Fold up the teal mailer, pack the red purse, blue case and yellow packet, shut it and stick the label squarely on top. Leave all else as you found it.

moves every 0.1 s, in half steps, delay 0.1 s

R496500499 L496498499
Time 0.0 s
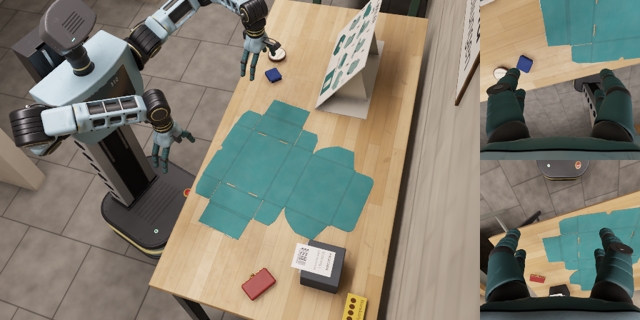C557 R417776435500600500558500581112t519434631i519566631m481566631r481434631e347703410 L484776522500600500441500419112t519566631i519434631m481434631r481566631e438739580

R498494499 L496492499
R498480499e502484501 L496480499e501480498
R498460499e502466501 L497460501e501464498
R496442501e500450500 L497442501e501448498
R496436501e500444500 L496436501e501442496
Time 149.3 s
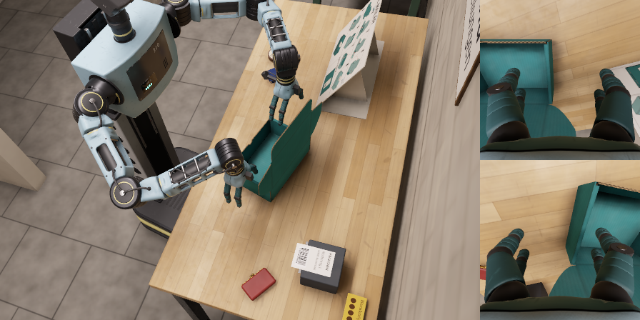C557 R463804410506599510536488593097t519443633i519555634m481555634r481445634e386765394 L504791493501600499559501581112t519566631i519434631m481434631r481566631e485743568

R443516379491450501500t500518502i500472501m500472501r500528501e443474470 L473450565
R443518379491450501500t500502499i500501498m500501498r500499498e446472473 L483472536
R443518377492450499500t500499499i500504499m500503499r500497499
R445518377494450500500t500503499i500498499m500498499r500502499
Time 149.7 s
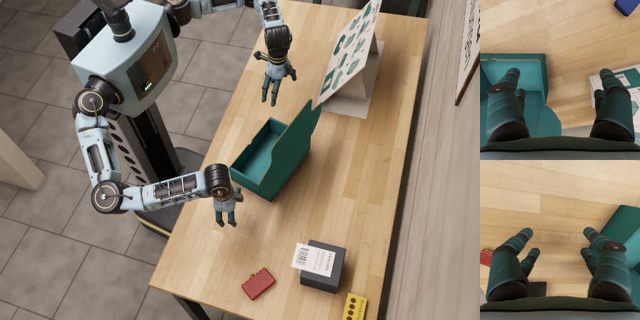C557 R455807393503600508512492599077t519451633i519544634m481544634r481456634e376761389 L501785501500600499559501581112t519566631i519434631m481434631r481566631e484741576

R445516377494450500500t500496499i500508498m500507498r500493498
R444516379491450501500t500504500i500494499m500494499r500506499
R444516379491450501500t500497499i500506498m500506498r500494498
R444518379491450501500t500507500i500492500m500492500r500508500
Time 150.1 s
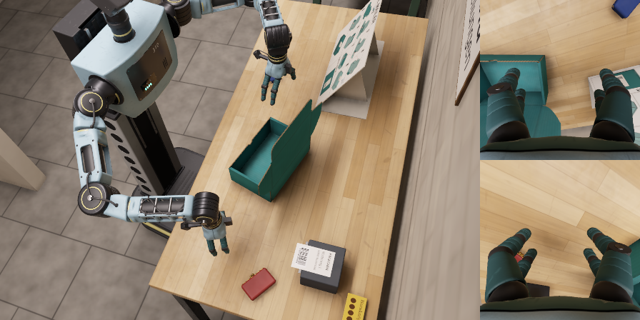C557 R445810371501600505481496598081t519450632i519547633m481547632r481454632e370759387 L500785501500600499559501581112t519566631i519434631m481434631r481566631e484741576

R445518377492452499500t500499499i500503499m500503499r500496499
R449516385492454499500t500507500i500489500m500488500r500512500
R461510417494466500500t500497499i500504499m500505499r500495499
Ri500504499
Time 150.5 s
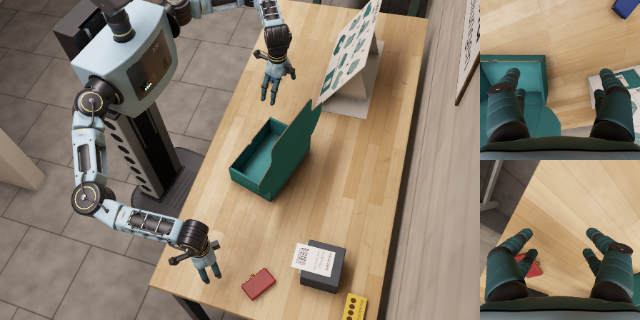C557 R438813353500600502459498591074t519454632i519544632m481543632r481457632e369757386 L500785501500600499559501581112t519566631i519434631m481434631r481566631e484741575

hold
Rm500504499
hold
hold
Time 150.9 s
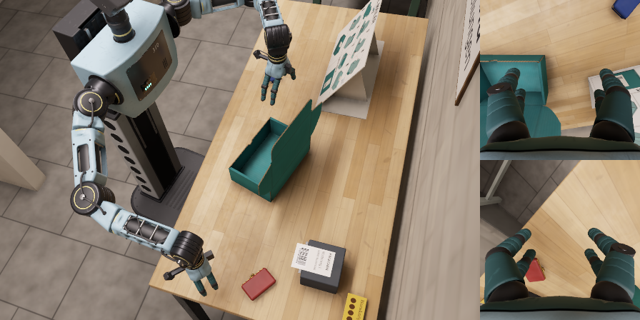C557 R436813350500600500454500589083t519450631i519550631m481550631r481450631e368757386 L500785501500600499559501581112t519566631i519434631m481434631r481566631e484741575

hold
B501500501
B508497509
B520492524
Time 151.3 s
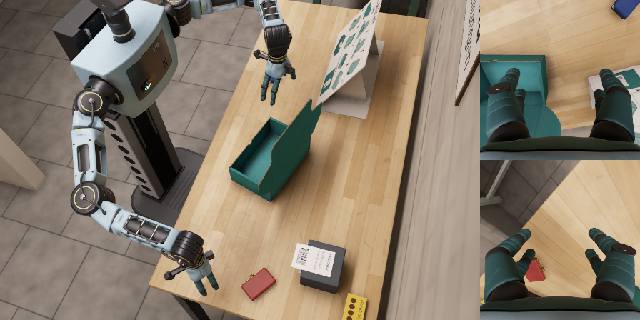C557 R438813350500600500453500588084t519450631i519550631m481550631r481450631e370757385 L501785502500600499559501581112t519566631i519434631m481434631r481566631e484741576

B533487538
R506506496 B540485545
B539485544
B531488536
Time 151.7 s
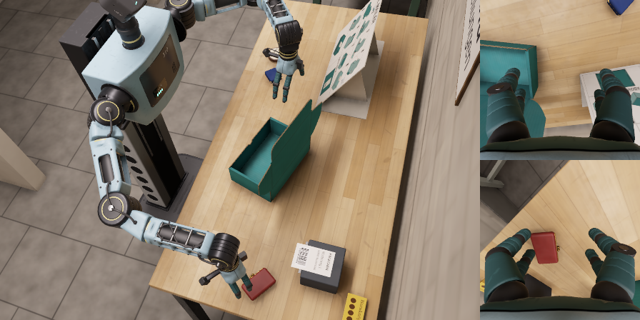C557 R472814345500600501442499581084t519450631i519550631m481550631r481450631e396757374 L515786504499600500547501588112t519566631i519434631m481434631r481566631e486741576

B518493520
hold
hold
hold
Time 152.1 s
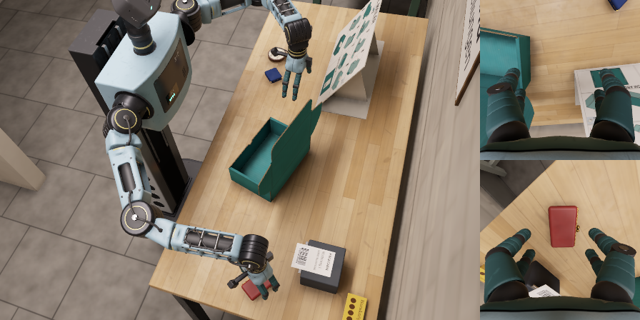C557 R476813346500600500440500580084t519450631i519550631m481550631r481450631e403757371 L515785506500600499545501589112t519566631i519434631m481434631r481566631e487741577

hold
hold
hold
hold
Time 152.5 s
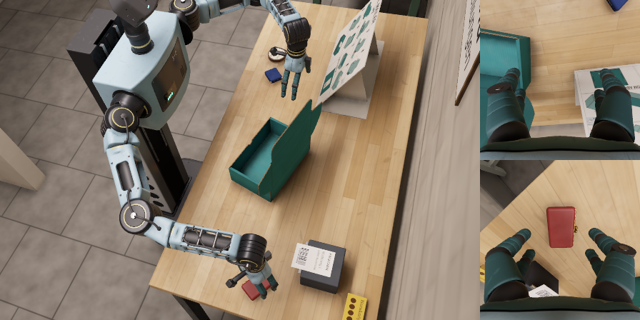C557 R477814346500600501440500580084t519450631i519550631m481550631r481450631e404757371 L516785505500600500545501589112t519566631i519434631m481434631r481566631e487741576

hold
hold
hold
R499502502t500502500i500499500m500499500r500501500
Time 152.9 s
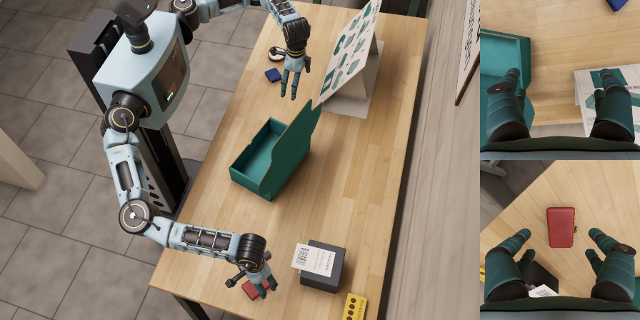C557 R477813346500600500440500580084t519450631i519550631m481550631r481450631e404757371 L515785506500600499545501589112t519566631i519434631m481434631r481566631e487741576

R499522504t500503500i500497500m500496500r500503500
R498542506t500507501i500490501m500489501r500510501
R497558508t500504500i500496500m500495500r500504500
R498562506498498499500t500505500i500494500m500494500r500506500
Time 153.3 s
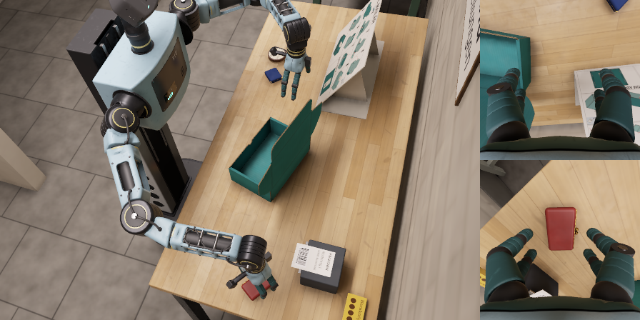C557 R477819346500600501440500580073t519455631i519544632m481543632r481456632e404759372 L515785506500600499545501589112t519566631i519434631m481434631r481566631e487741576

R498560506t500502499i500499499m500500499r500501499
R499552504t500504500i500494500m500493500r500506500
R497536503500500500500t500500501i500501500m500501500r500500499
Rt500499500i500501500m500501500r500499500
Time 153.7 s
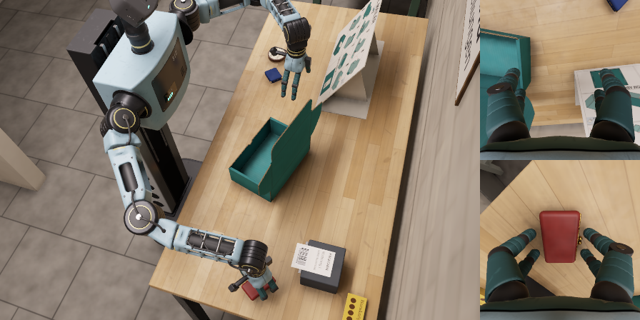C557 R477828347500600500439500580067t519458631i519541631m481541631r481459631e405762373 L515785505500600499545501589112t519566631i519434631m481434631r481566631e487741576

hold
Rt500504500i500496500m500495500r500505500
Rt500505500m500495500r500505500
Rt500505500m500495500
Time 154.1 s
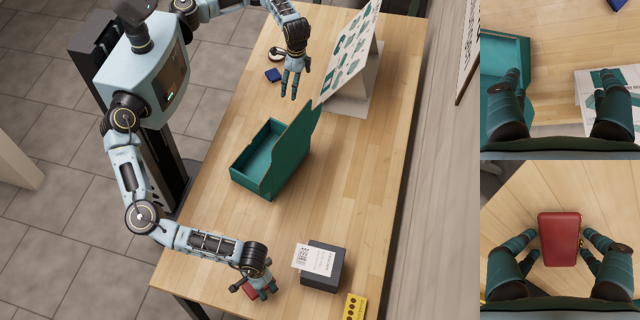C557 R477828347500600500439500580064t519460631i519540631m481539631r481460631e405762373 L515785506500600499545501589112t519566631i519434631m481434631r481566631e487741576

Rt500505500i500496500m500495500r500505500
Rt500505500i500495500m500495500r500505500
Rt500505500m500495500r500505500
Rt500501500i500495500m500500499r500501500
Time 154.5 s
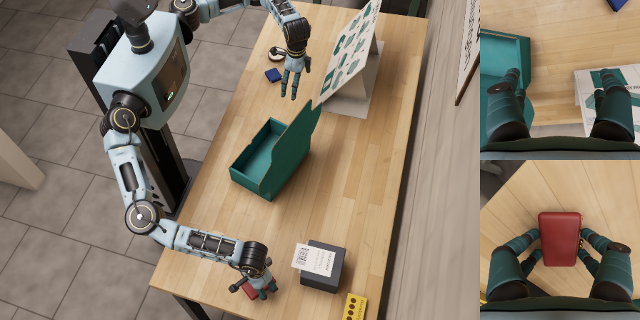C557 R477828347500600500439500580057t519464631i519537631m481536631r481463631e405762373 L515785506500600499545501589112t519566631i519434631m481434631r481566631e487741576

Rt500502500i500497500m500497500r500503500
Rt500507499i500489499m500488499r500511499
Rt500513498i500481497m500480497r500519497
R497496501t500514498i500479496m500479496r500522496
R497476501t500513498
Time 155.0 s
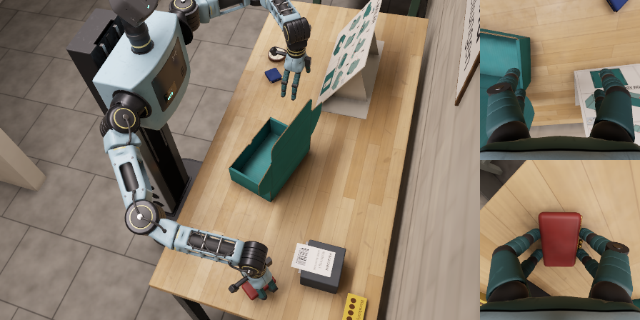C557 R477828347500600500439500580051t519467631i519534631m481533631r481466631e405762373 L515785506500600499545501589112t519566631i519434631m481434631r481566631e487741576

R499450502
R499420502
R499404502r500518496
R497424501
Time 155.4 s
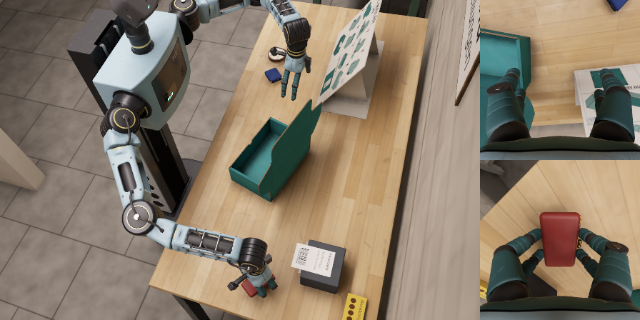C557 R477817347500600500439500580049t519468631i519533631m481532631r481467631e404759372 L515785506500600499545501589112t519566631i519434631m481434631r481566631e487741576

hold
hold
R499494502
hold
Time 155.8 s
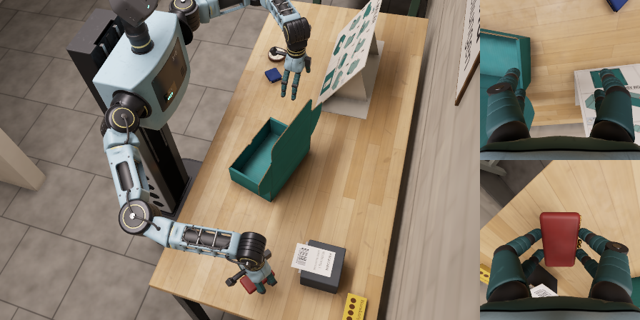C557 R477813347500600500439500580049t519468631i519533631m481532631r481467631e403757371 L516785505500600499545501589112t519566631i519434631m481434631r481566631e487741576

hold
hold
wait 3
R487490544500496500500
R474484586500494500500
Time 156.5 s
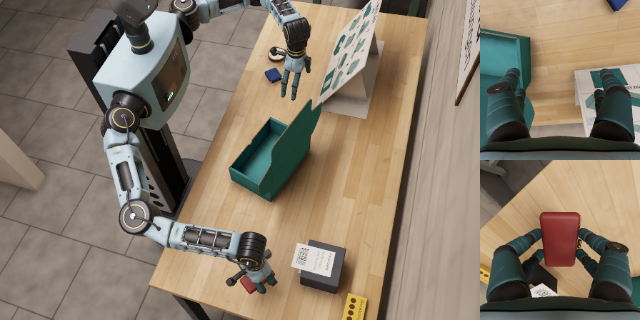C557 R477813348500600500439500579049t519468631i519533631m481532631r481467631e403757371 L516785505500600499545501589112t519566631i519434631m481434631r481566631e487741576

R465478619500490500500
R461476632500490500500
R459478636502488501500
R459478636502490501500
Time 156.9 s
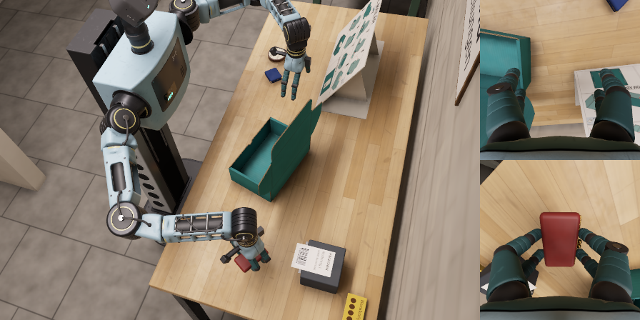C557 R471809367501600499435501576049t519468631i519533631m481532631r481467631e394756369 L515785506500600499545501589112t519566631i519434631m481434631r481566631e487741576

R459478636502490501500e480490495
R460476634502490501500
R459478636502488501500
R459478636504488501500
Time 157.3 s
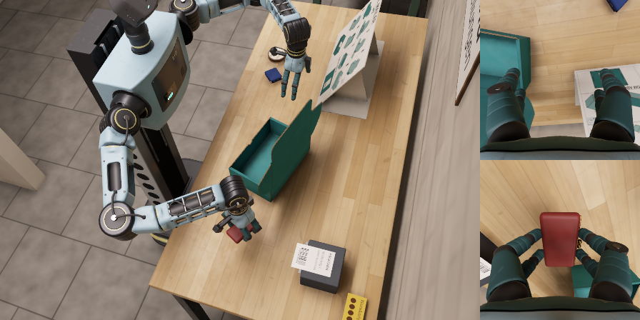C557 R464806391501600499430501571049t519468631i519533631m481532631r481467631e391755368 L515785506500600499545501589112t519566631i519434631m481434631r481566631e487741576

R459478636504488501500
R464478634501490503500
R482482631501490503500
R506486625502490501500
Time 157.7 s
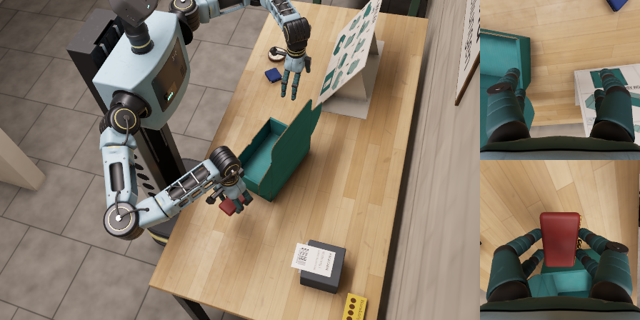C557 R460803413500600499426501567049t519468631i519533631m481532631r481467631e396758370 L515785506500600499545501589112t519566631i519434631m481434631r481566631e487741576

R537492619502488501500
R563496613502488501500e622522551
R581498608502488501500e630500558
R587502604500490500500e623484560
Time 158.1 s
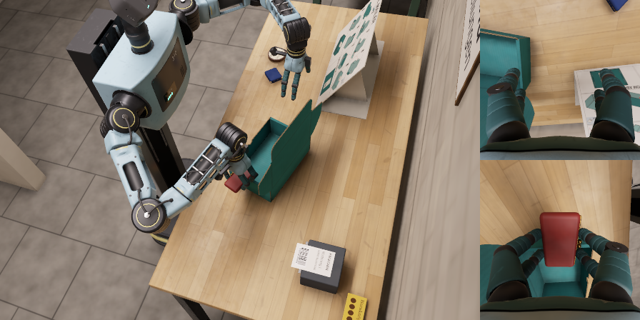C557 R470802431499600500422499562049t519468631i519533631m481532631r481467631e414763377 L516785506500600499545501589112t519566631i519434631m481434631r481566631e487741576

R580512593501490498500e605490564
R568528579501492498500
R547554554
R526580530
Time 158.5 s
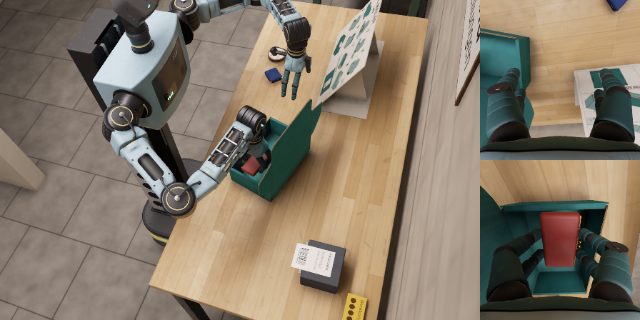C557 R480806442499600500419499559049t519468631i519533631m481532631r481467631e429762387 L516785506500600499545501589112t519566631i519434631m481434631r481566631e487741576

R511598512
R501606503
R498594499
R496576499
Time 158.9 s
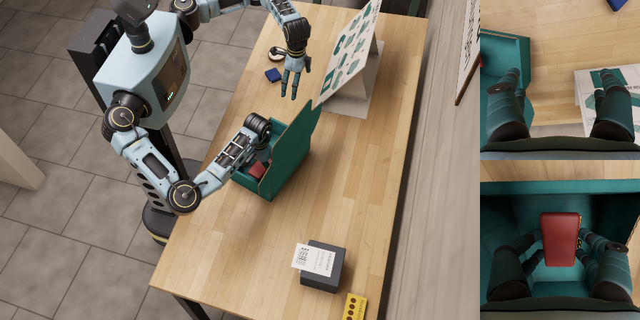C557 R482823444499600500419499559049t519468631i519533631m481532631r481467631e428768390 L516785506500600499545501589112t519566631i519434631m481434631r481566631e487741576

R496548499
hold
hold
hold
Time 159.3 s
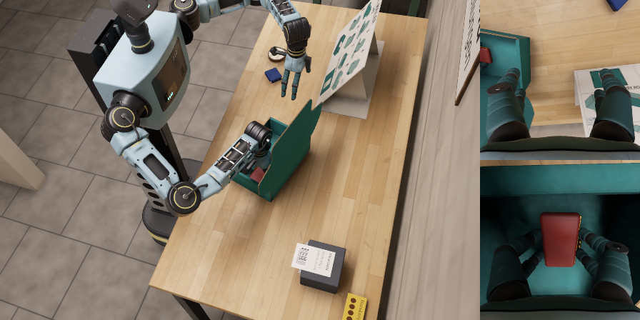C557 R482828444500600500419500559049t519468631i519533631m481532631r481467631e427770390 L516785506500600499545501589112t519566631i519434631m481434631r481566631e487741576

Rt500508499i500486498m500485497r500514498
Rt500503499i500495499m500495499r500505499
Rt500499500i500501500m500501500r500499500
Rt500497500i500503500m500503500r500497500
Rt500495500i500505500m500504500r500495500
Rt500495500m500504500r500495500
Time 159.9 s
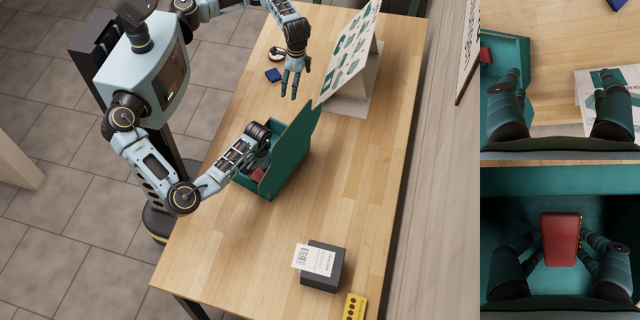C557 R482828444500600500419500559056t519464631i519537631m481536631r481465631e427770390 L516785506500600499545501589112t519566631i519434631m481434631r481566631e487741576

Ri500504500m500504500r500495500
Rr500495500
R498498499t500497500i500505500m500506500r500493500
R498478499i500503500r500493500
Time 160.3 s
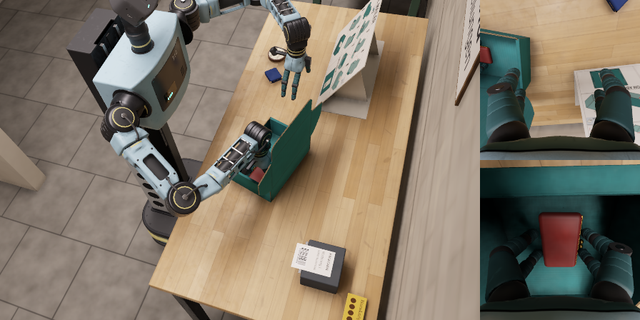C557 R482828444500600500419500559063t519461631i519540631m481540631r481460631e427770390 L516785506500600499545501589112t519566631i519434631m481434631r481566631e487741576

R498454499t500497500r500494500
R498422499m500501500r500499500
R497398501
R498384499
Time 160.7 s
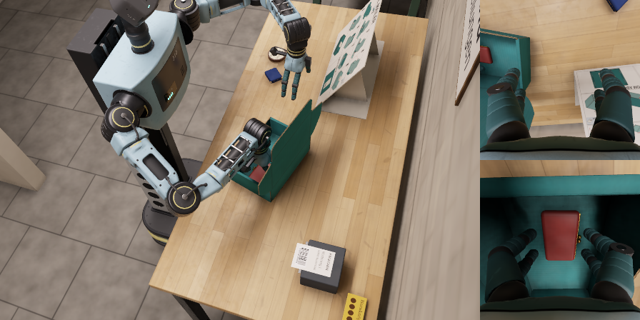C557 R482818444500600500419500559068t519458631i519542631m481543631r481456631e428767389 L516785506500600499545501589112t519566631i519434631m481434631r481566631e487741576

R498384499
R498416499r500501500
R497452501
hold
